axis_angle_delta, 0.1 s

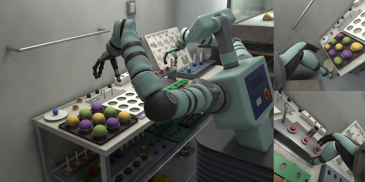R 593 -267 134, 2 4 -100, 100 1 2, 54, tips 13 6 105, 20 73 105, 5 73 105. L 419 421 272, 0 0 -100, -100 -9 0, 81, tips 13 10 103, 18 -89 104, 3 -90 105. Base. Camera -279 1090 592, 60 -71 -37, -77 -63 -4

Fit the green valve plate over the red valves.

right position: -3.9 2.0 -1.5; rotation: -0.83 0.35 0.44 1.3; gripper: 5.5; thumb: 0.0 0.0 0.0; index: 0.0 0.1 0.0; middle: 0.0 0.0 0.0
left position: 0.0 0.0 0.0
